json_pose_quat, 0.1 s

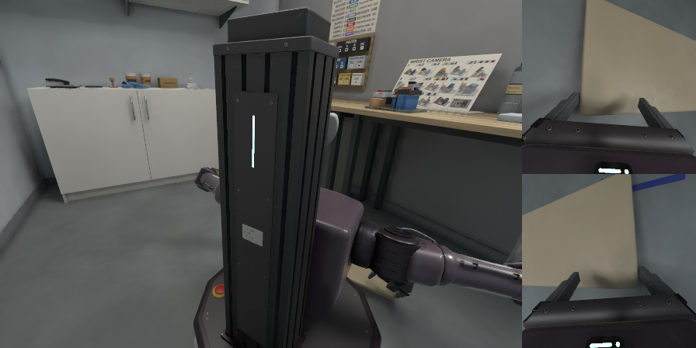R 459 -243 77, 39 30 -87, 2 -95 -32, 110. L 459 222 76, 38 -31 -87, -2 -95 33, 110. Base. Camera -459 -206 868, 78 51 -37, 56 -83 2
{"right": {"position": [0.459, -0.243, 0.077], "rotation": [0.161, -0.967, 0.021, -0.199], "gripper": 0.110}, "left": {"position": [0.459, 0.222, 0.076], "rotation": [0.164, 0.967, 0.021, 0.194], "gripper": 0.110}, "base": [0.000, 0.000, 0.000]}

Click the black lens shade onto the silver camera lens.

{"right": {"position": [0.459, -0.241, 0.077], "rotation": [0.166, -0.966, 0.021, -0.198]}, "left": {"position": [0.459, 0.219, 0.077], "rotation": [0.170, 0.966, 0.020, 0.194]}, "base": [-0.004, 0.008, -0.012]}
